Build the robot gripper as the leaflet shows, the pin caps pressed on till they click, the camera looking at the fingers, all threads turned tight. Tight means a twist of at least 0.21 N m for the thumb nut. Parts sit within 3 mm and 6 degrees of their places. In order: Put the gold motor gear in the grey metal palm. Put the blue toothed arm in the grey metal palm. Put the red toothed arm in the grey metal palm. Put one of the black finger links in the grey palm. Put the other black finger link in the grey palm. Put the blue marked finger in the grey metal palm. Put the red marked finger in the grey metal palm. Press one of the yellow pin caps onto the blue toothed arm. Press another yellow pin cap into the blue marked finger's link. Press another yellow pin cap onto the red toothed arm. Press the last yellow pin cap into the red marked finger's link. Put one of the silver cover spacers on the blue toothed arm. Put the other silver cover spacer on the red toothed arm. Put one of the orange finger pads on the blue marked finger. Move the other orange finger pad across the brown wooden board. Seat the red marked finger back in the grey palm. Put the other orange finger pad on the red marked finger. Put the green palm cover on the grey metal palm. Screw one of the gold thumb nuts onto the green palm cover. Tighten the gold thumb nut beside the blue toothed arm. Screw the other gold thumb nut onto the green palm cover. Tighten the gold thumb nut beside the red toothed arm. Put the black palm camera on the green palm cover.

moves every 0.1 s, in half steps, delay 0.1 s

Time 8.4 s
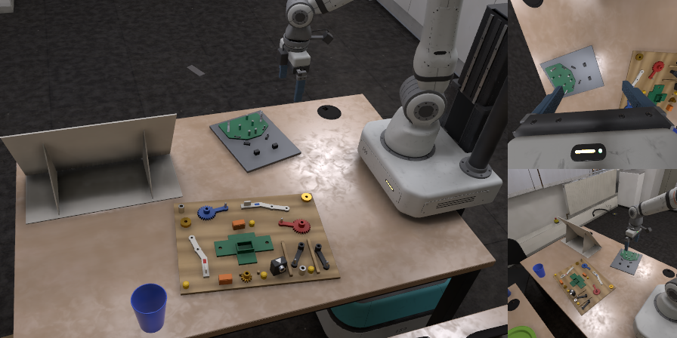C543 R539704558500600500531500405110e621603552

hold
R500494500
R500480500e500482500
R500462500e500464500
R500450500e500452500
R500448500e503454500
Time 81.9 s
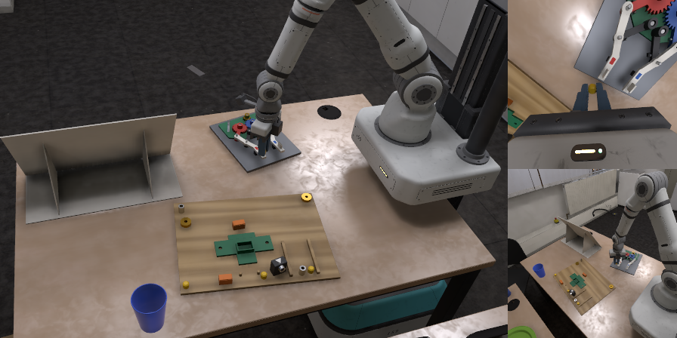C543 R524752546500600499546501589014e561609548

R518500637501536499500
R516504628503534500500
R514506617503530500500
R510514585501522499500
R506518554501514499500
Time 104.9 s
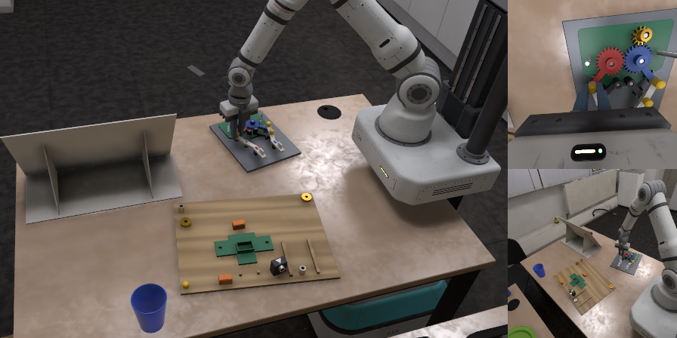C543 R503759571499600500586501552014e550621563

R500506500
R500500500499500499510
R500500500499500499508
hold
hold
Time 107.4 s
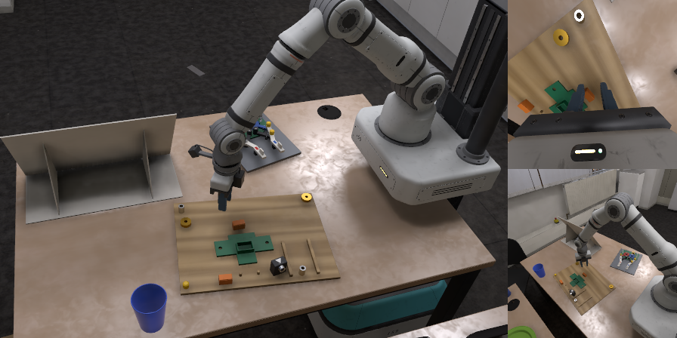C543 R496751485500600501524499597029e553624515

R461500376499462501500
R458500376499464501500
R456500376500464500500
R450502378500464500500
R450504381499464501500
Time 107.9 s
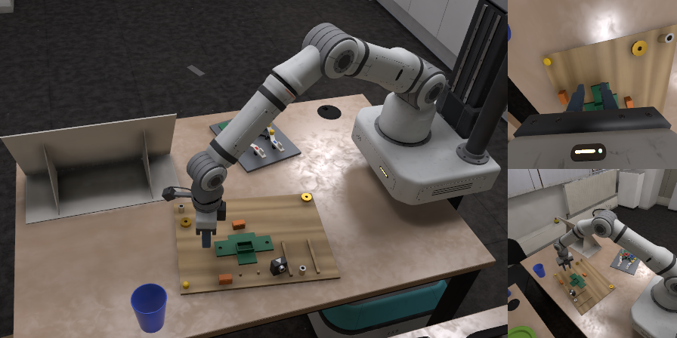C543 R486751453500600501492499600029e550640499

R453518397497470500500
R460532417497476500500
R473542449499484501500
R486538475499490501500
R495524494
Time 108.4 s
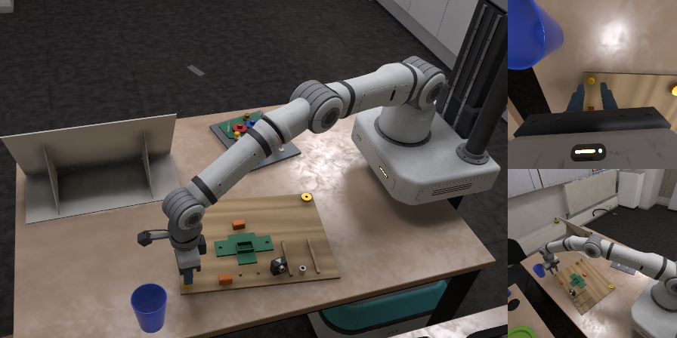C543 R477758432500600500470500595029e546669488

hold
hold
hold
R501508501
R501518501
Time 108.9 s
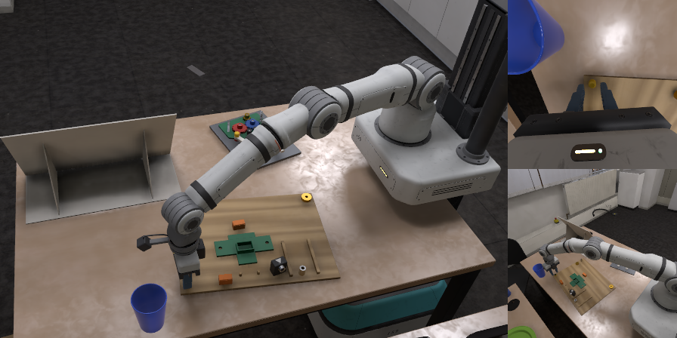C543 R476760432500600500469500595029e545673488

R503524500
R500522500501500501500
R500516500
R500510500
hold
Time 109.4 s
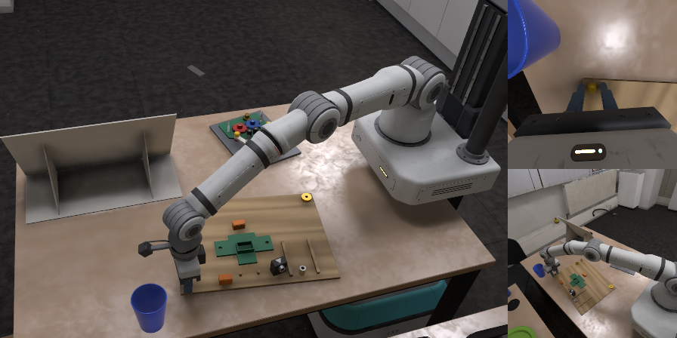C543 R476765432499600500469499595029e545676487

hold
R500500500500500500471
hold
hold
hold
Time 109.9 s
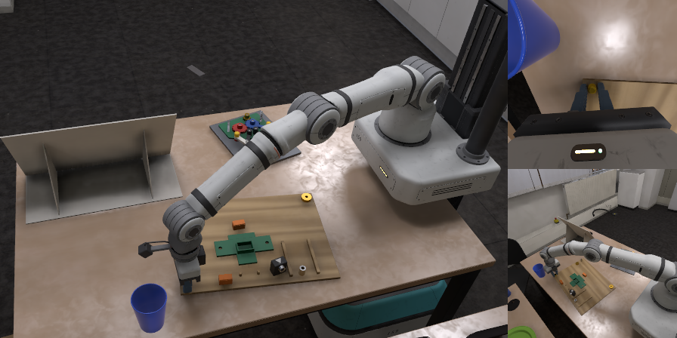C543 R476765432499600500469499595015e545676487

hold
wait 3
R501480501
R501460504
R506438519500504500500
R511436542500508500500
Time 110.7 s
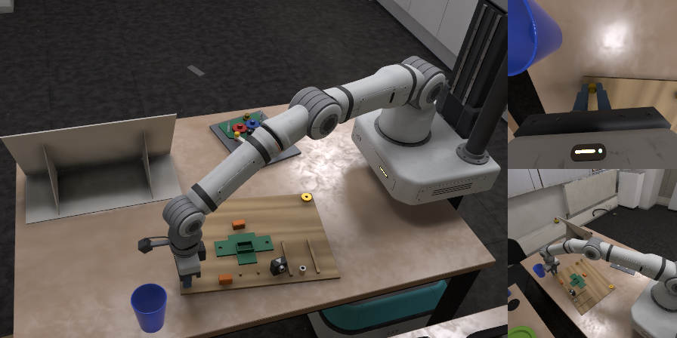C543 R477760433499600500470500595014e545673487

R519448575500512500500
R529470603499516499500
R535488619500520497500
R534494625501522499500
R533498626501524499500
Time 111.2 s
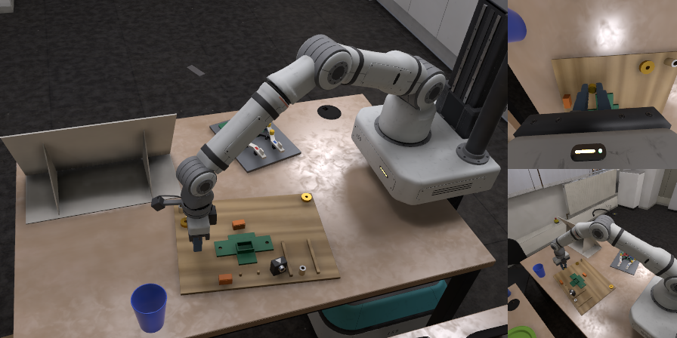C543 R482752455500600499482500598014e548646498

R534500628500524500500
R534500628501524499500
R536500627501522499500
R534498625501522499500
R533498626500524500500
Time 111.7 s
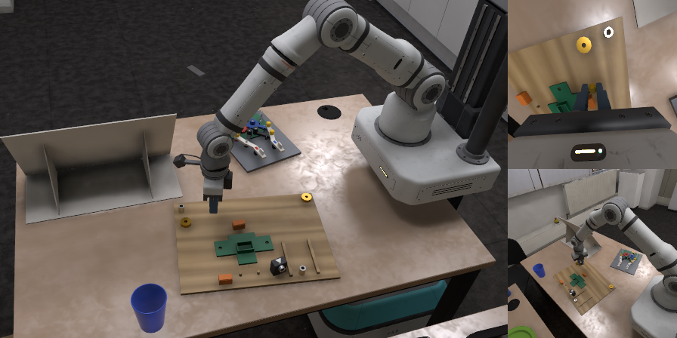C543 R491752487500600499503501600014e550629513

R533498626501524501500
R533500626503524500500
R534500625501522499500
R534500625501522499500
R533500626500524500500
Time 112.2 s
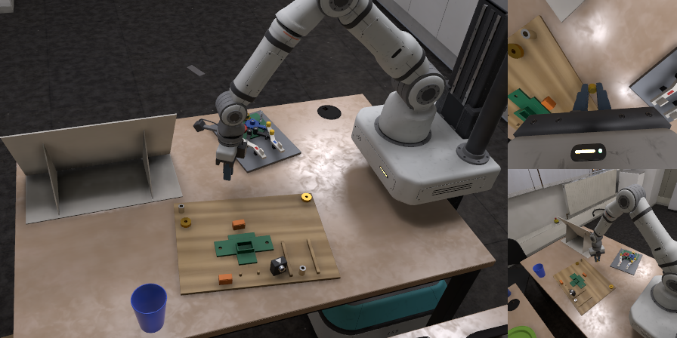C543 R499752519500600499523501597014e552619530

R533498626500524500500
R533500626501522499500
R533500624501522499500
R532502616501518499500
R527506605501516501500
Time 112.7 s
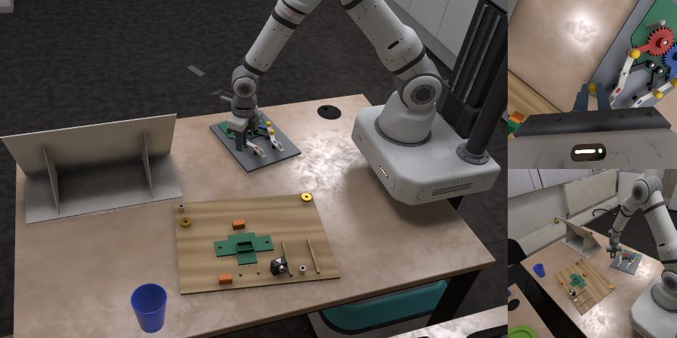C543 R507752550500600499542501591014e555614548

R520512576503510500500
R512518546501506499500
R506514519501502499500
hold
hold
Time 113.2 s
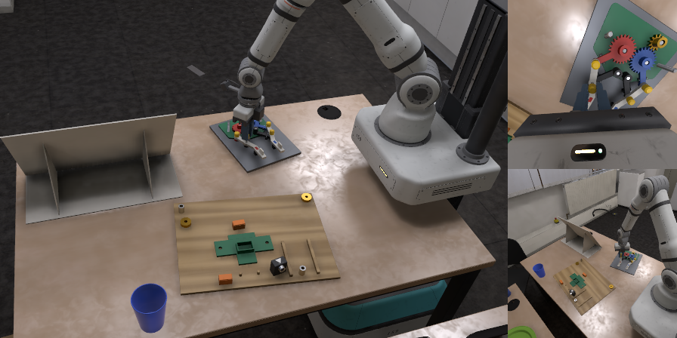C543 R511755564500600500548500588014e555615559

hold
hold
R500502500
R500504500
R500508500
R500510500
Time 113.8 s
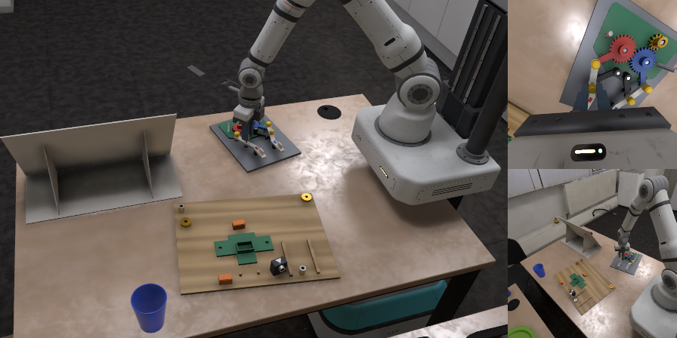C543 R511755564500600500548500588014e555615558

R500510500
R500510500
R500508500
R500508500
R500506500
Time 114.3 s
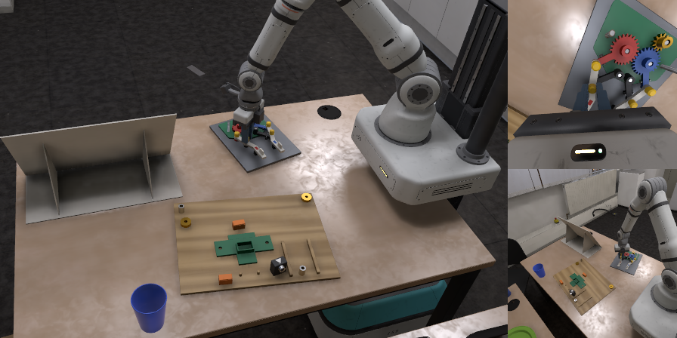C543 R511758564500600500548500588014e553617559

R501506501
R500508500
R500510500
R500510500
R500512500
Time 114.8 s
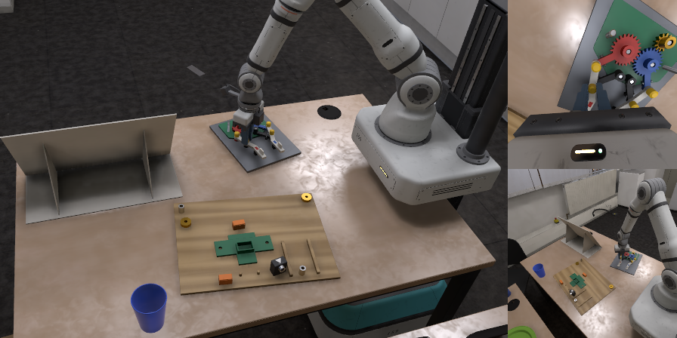C543 R511759564500600500548500588014e552618559

hold
hold
R500506500
R500502500499500501510
R500500500499500501508
hold
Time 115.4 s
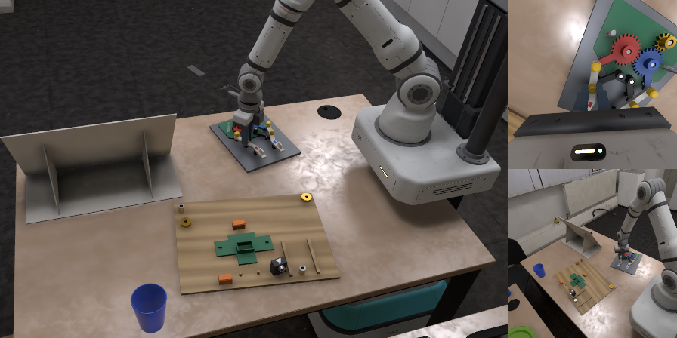C543 R511759564500600500548500588014e552618559

hold
R501496501
R501480501
R503466497500500500508
R505462485500498500500
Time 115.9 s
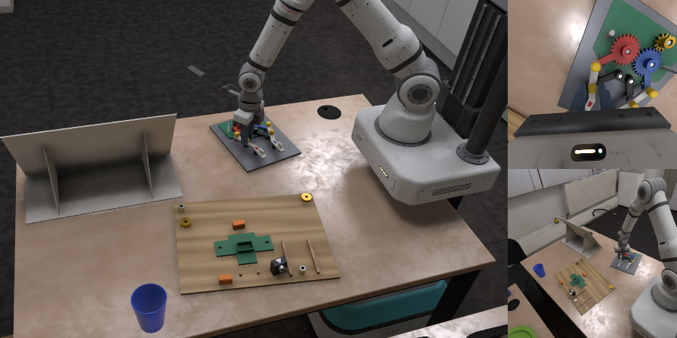C543 R511758564499600500548501588022e553617559

R510470467500496500500
R519482432500490500500
R529492401500482500500
R536496379500474500500
R539498373499472499500
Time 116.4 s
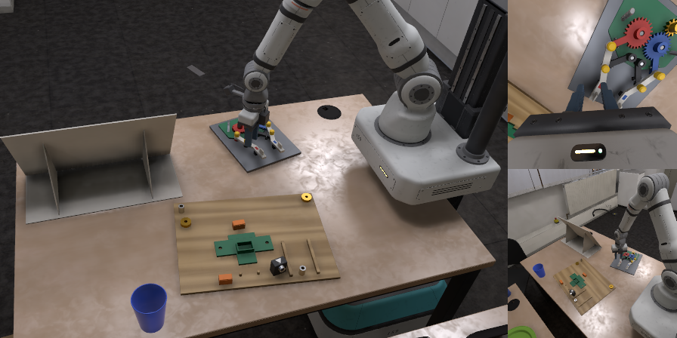C543 R515752552499600500542500591030e558611551

R539500370499470499500
R539500370500468500500
R541500369500466500500
R541500369499466499500
R538500369499468499500
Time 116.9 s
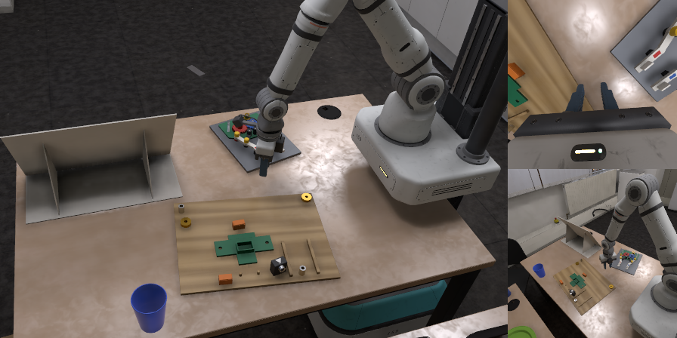C543 R525752520499600501516499599030e563609531

R538500369499468499500
R539500370497468500500
R539500370497466500500
R538500369499466501500
R540500368500468500500
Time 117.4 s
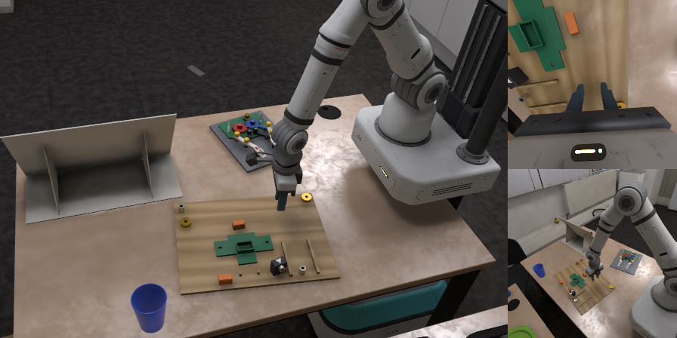C543 R535752487500600500488500599030e570611512

R540500368499468499500
R538502372499468499500
R535512380499470499500
R531522394499476499500
R519532429499484499500
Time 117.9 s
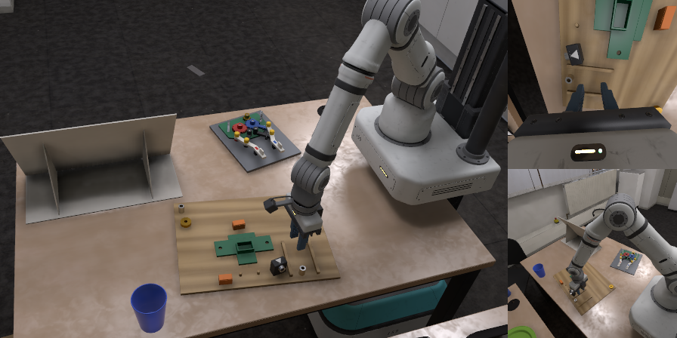C543 R545752455500600501461499592030e577617494

R510534464499490501500
R502524487
hold
hold
hold
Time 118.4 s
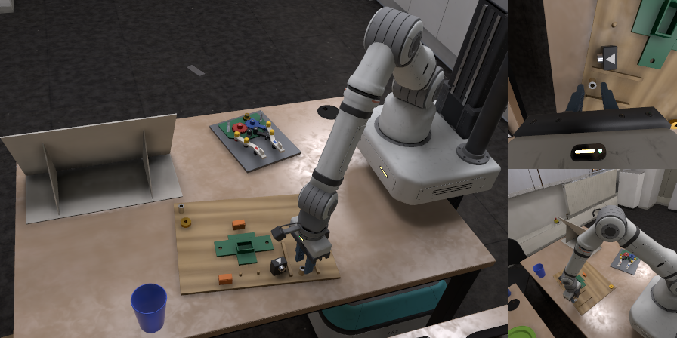C543 R548758445499600500453500588030e578623487

R501508501499500499500
R501518501
R501524501
R500520500
R500514500
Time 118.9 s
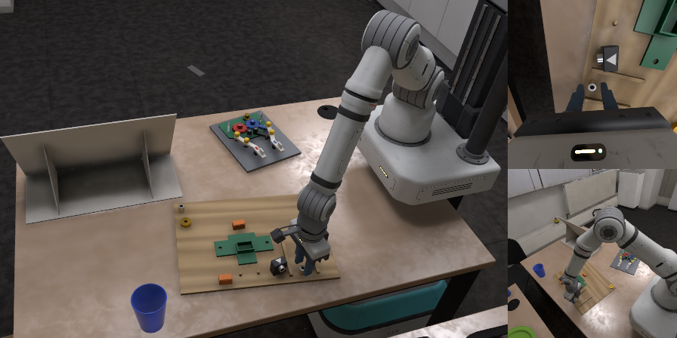C543 R548761445500600500453500588030e577624486

R500510500
hold
hold
hold
R500500500500500500470
hold
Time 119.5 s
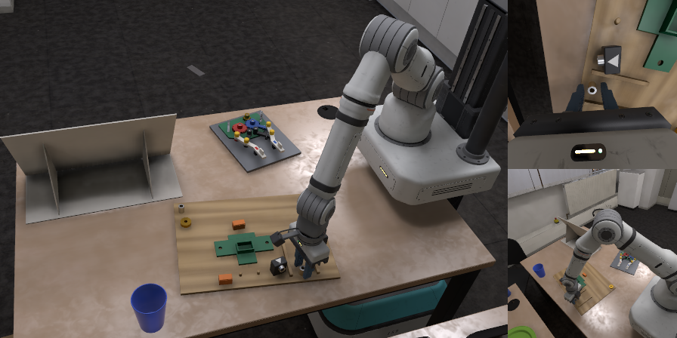C543 R548764445500600499453500588030e576626485

hold
hold
hold
hold
hold
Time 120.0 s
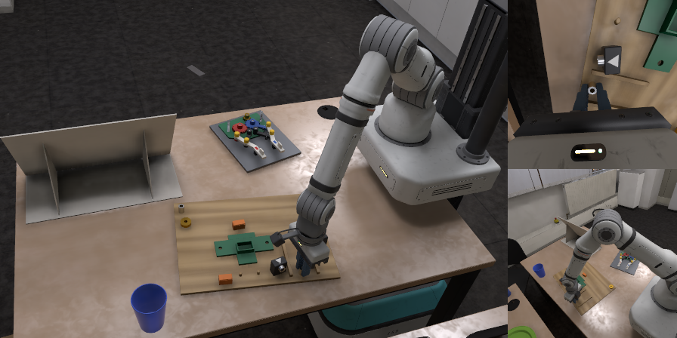C543 R548764445500600499453500588014e576626485

hold
R500480500
R500456503
R498428515500504500500
R495418534501510499500
R488430565501518499500
R484454595501524499500
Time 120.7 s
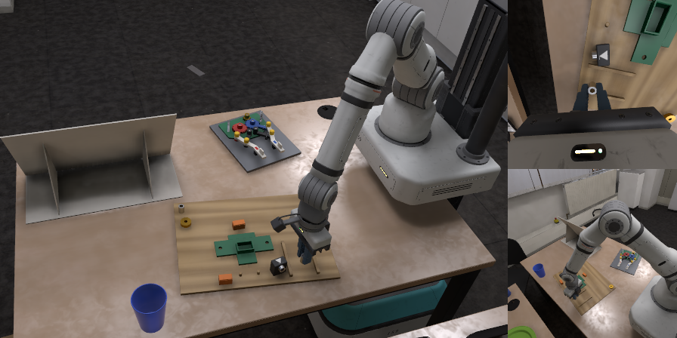C543 R547752448500600499456501590014e579618491

R481480619500528500500
R480492631500532500500
R479498635500536500500
R479500635501536501500
R479500635503536500500
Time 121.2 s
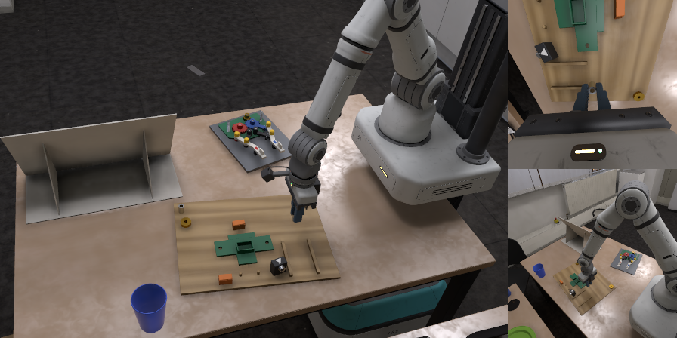C543 R542746477500600499480501598014e578607509

R480500636503536500500
R477500636501536499500
R479500635501536501500
R479500635501536501500
R480500636503536500500
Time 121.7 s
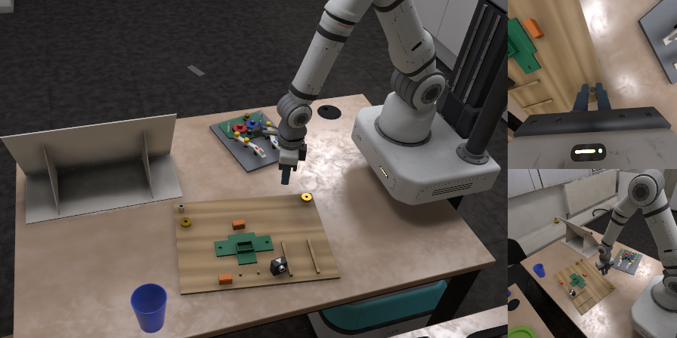C543 R537746511500600499511501599014e573603527

R477500636503536500500
R477500636503536500500
R477500636501536501500
R476500638500536500500
R476500638501536499500
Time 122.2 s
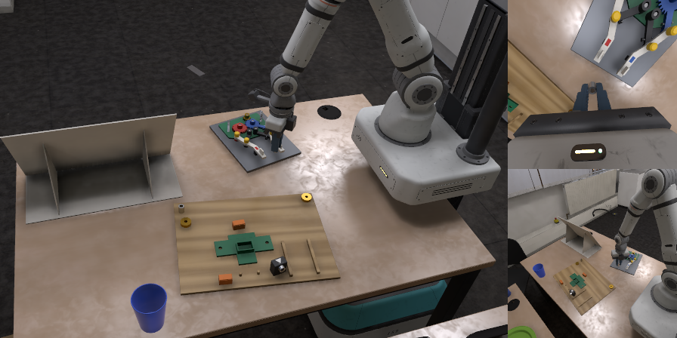C543 R532746545500600499541501591014e570603547

R476500638503534500500
R477502636503534500500
R476502635503532500500
R478504628501528499500
R481506617503522500500
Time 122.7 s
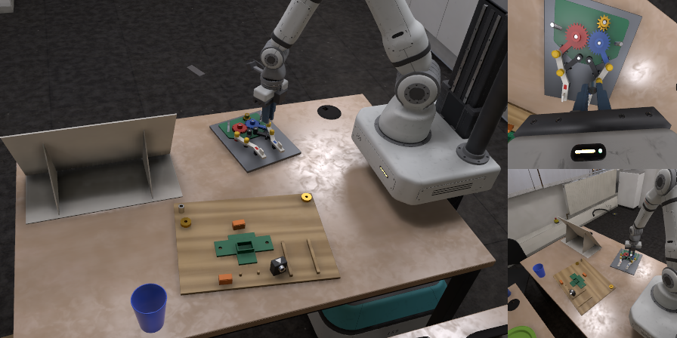C543 R526746578500600499566501575014e568606566

R486514586503516500500
R490518555503510500500
R493514525
hold
hold
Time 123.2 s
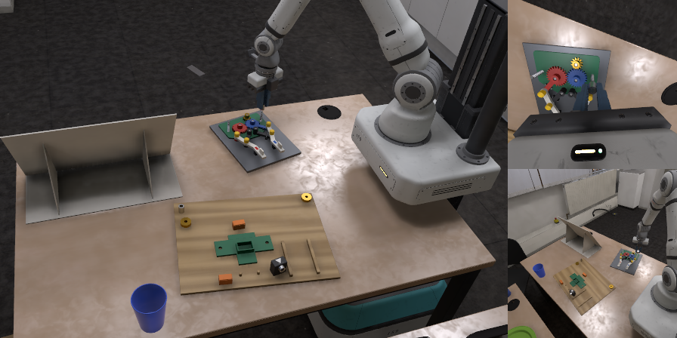C543 R523749597500600500575500566014e566610577

hold
hold
R501504499497500500500
R501506499
R501510499
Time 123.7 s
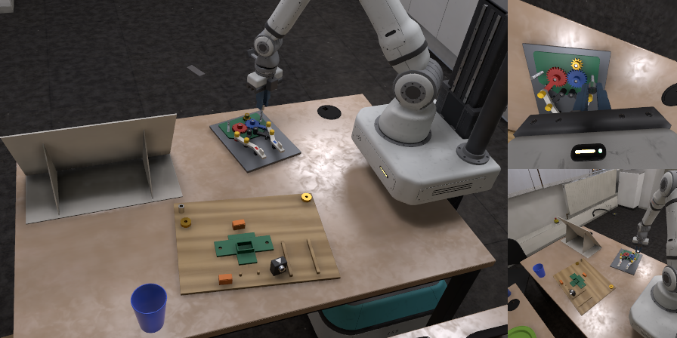C543 R523749597500600500575500566014e566611577

R500510500
R500510500
R500510500
R500514500
R500520500
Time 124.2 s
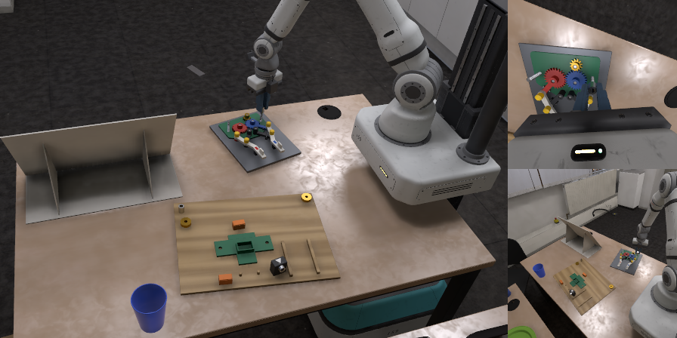C543 R523752597500600499575500566014e564612578

R500522500
R500522500
R500522500
R500524500
R500524500
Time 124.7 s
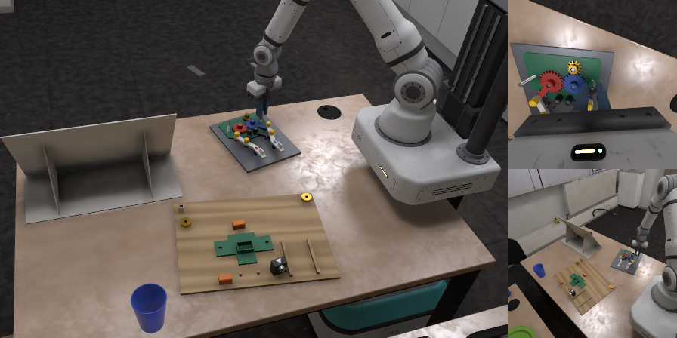C543 R523758597500600499575500566014e561616580

R500520500
R500514500
R500510500
R500504500
hold
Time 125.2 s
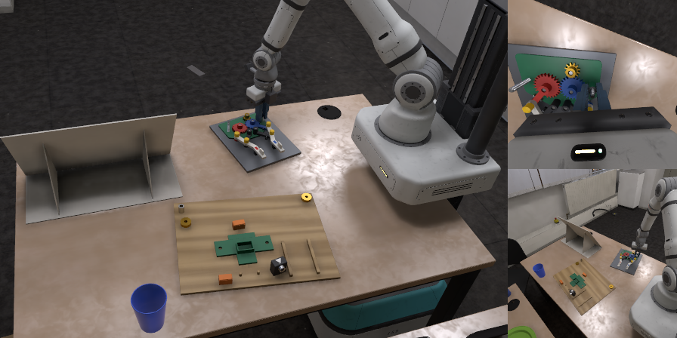C543 R523761597500600499575500566014e558619581

hold
R500502500500500500510
R500502500500500500509
hold
hold
R500488500
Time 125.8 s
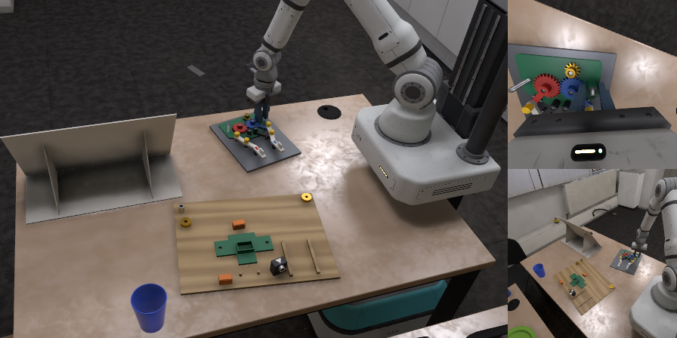C543 R523762597500600499575500566023e558619581

R500470500
R500440500
R503408500
R500384500
R500370500
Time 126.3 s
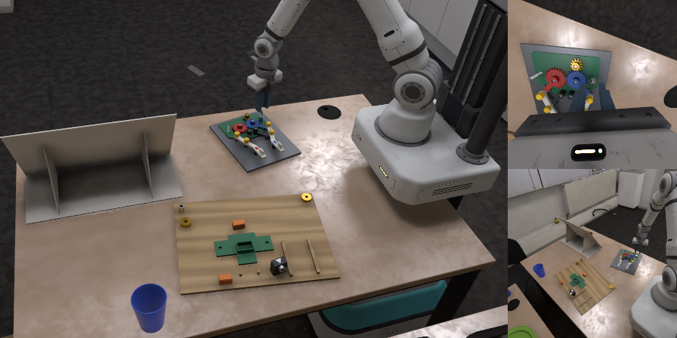C543 R523748597500600500575501566023e565612578

R500366500500500500507
R500364500
R495370491499498499500
R486380478499496499500
R473408452499492499500
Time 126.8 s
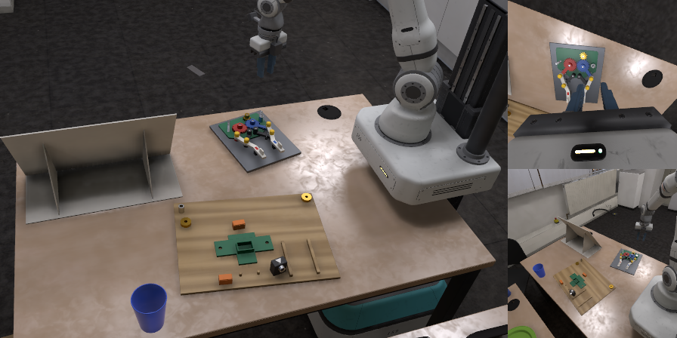C543 R523715596500600500575501566030e585597567

R457442423500486500500
R444474399500482500500
R437492385500480500500
R435498380499478499500
R434502379499478499500
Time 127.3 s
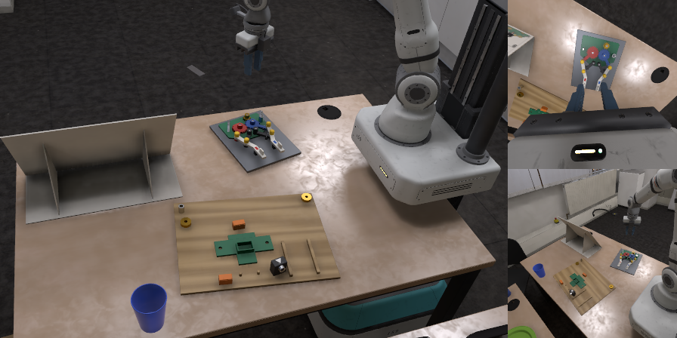C543 R511704574500600500565500576030e588594558

R434502379500478500500
R433502378499478501500
R433502378499478501500
R434504379499478501500
R434502379499478501500
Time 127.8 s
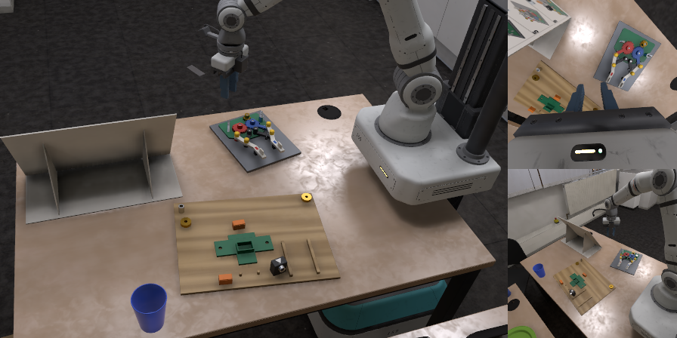C543 R494703544500600501549499587030e576599548

R434502379499478501500
R433502378497478500500
R433502378497478500500
R435504380499480501500
R438510383500480500500
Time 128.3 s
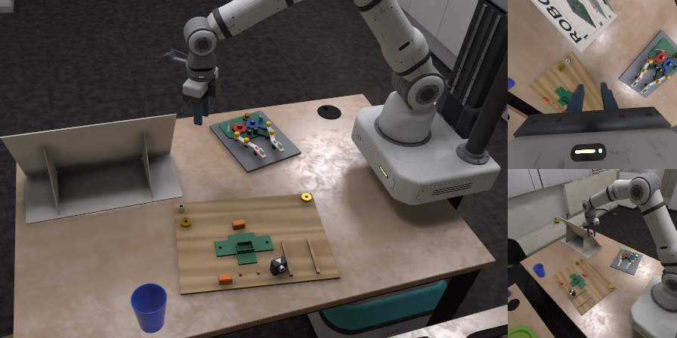C543 R478703513500600500532500595030e563609535

R447530400500484500500
R457562423499488501500
R474594453499492501500
R487618479
R496634493
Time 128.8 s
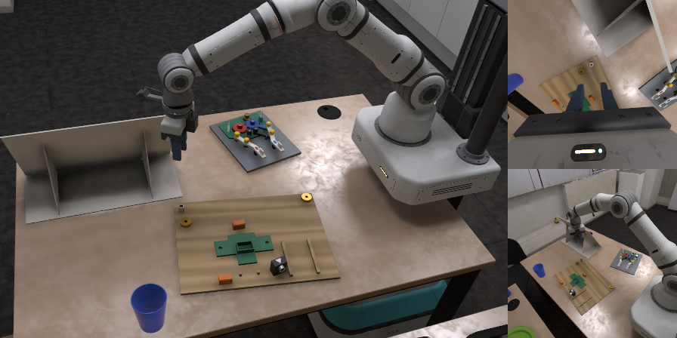C543 R468717493500600500521500598030e550624523

R500638500
R501632501
R501624501
R501602501
R501574501
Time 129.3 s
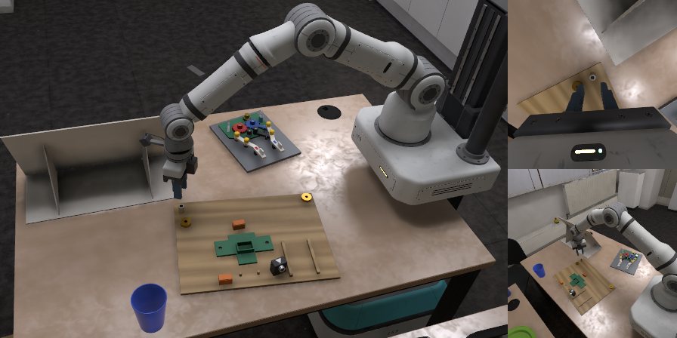C543 R467750493500600500521500598030e541639520

R501542501
R500518500
hold
hold
hold
R501508501
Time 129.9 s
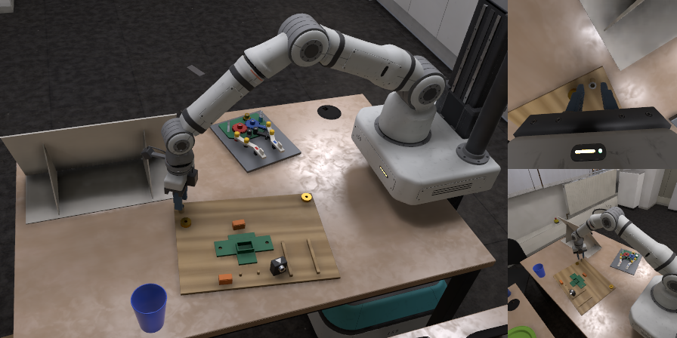C543 R467758493500600500521500598030e538645519

R503516500
R503522500
R500520500
R500516500
R500510500
